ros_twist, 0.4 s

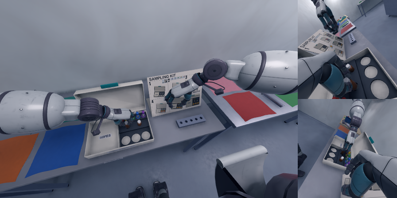R 425 -255 214, 0 0 -100, 25 97 0, 34, tips 21 31 153, 30 85 155, 5 85 155. L 443 51 95, 7 -3 -100, -18 98 -4, 11, tips 22 -41 153, 30 -71 154, 6 -73 154. Base. Head -14 50. Camera 130 -19 673, 62 -15 -77, -24 -97 0

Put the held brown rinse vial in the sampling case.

right_twist: {linear: {x: 0.000, y: 0.000, z: 0.000}, angular: {x: 0.00, y: 0.00, z: 0.00}}
right_gripper: {position: 0.034}
right_thumb: {thumb_x: 0.000, thumb_y: 0.000, thumb_z: 0.000}
right_index: {index_x: 0.000, index_y: 0.000, index_z: 0.000}
right_middle: {middle_x: 0.000, middle_y: 0.000, middle_z: 0.000}
left_twist: {linear: {x: 0.001, y: -0.004, z: -0.013}, angular: {x: -0.03, y: -0.02, z: 0.00}}
left_gripper: {position: 0.000}
left_thumb: {thumb_x: 0.000, thumb_y: 0.000, thumb_z: 0.000}
left_index: {index_x: 0.000, index_y: 0.000, index_z: 0.000}
left_middle: {middle_x: 0.000, middle_y: 0.000, middle_z: 0.000}
cmd_vel: {linear: {x: 0.000, y: 0.000}, angular: {z: 0.000}}
head: {pan: 0.00, tilt: 0.00}
